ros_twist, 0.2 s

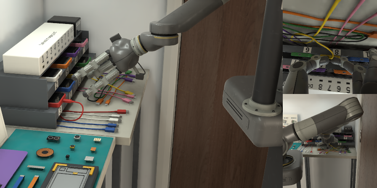R 412 528 912, 29 79 -54, -95 32 -4, 4, tips 0 -14 159, 30 118 162, 0 13 161, -30 118 162. Base. Camera -945 607 1415, 90 -17 -39, -16 -99 4

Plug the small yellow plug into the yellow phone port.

twist: {linear: {x: 0.008, y: 0.019, z: -0.006}, angular: {x: 0.00, y: 0.00, z: 0.00}}
gripper: {position: 0.000}
thumb: {thumb_x: 0.000, thumb_y: 0.000, thumb_z: 0.000}
index: {index_x: 0.000, index_y: -0.023, index_z: 0.018}
middle: {middle_x: 0.000, middle_y: 0.000, middle_z: 0.000}
ring: {ring_x: 0.000, ring_y: -0.023, ring_z: 0.018}
cmd_vel: {linear: {x: 0.000, y: 0.000}, angular: {z: 0.00}}
